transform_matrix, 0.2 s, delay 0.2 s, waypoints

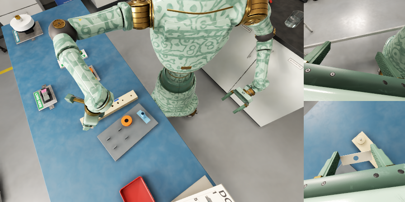R 483 -482 954, 2 -54 -84, -100 -3 0, 76. L 313 288 667, 39 -75 -52, -91 -25 -32, 110. Base. Camera 713 -191 1570, -44 -1 -90, 2 100 -3
right matrix: 0.020 -1.000 0.016 0.483 -0.844 -0.025 -0.535 -0.482 0.535 -0.003 -0.845 0.954; gripper: 0.076
left matrix: -0.110 -0.912 0.394 0.313 -0.605 -0.253 -0.755 0.288 0.788 -0.322 -0.524 0.667; gripper: 0.110
base: 0.000 0.000 0.000

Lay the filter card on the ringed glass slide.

right matrix: 0.164 -0.982 0.099 0.436 -0.823 -0.191 -0.535 -0.567 0.543 0.006 -0.839 0.964; gripper: 0.072
left matrix: -0.110 -0.912 0.394 0.314 -0.606 -0.253 -0.754 0.288 0.788 -0.322 -0.525 0.667
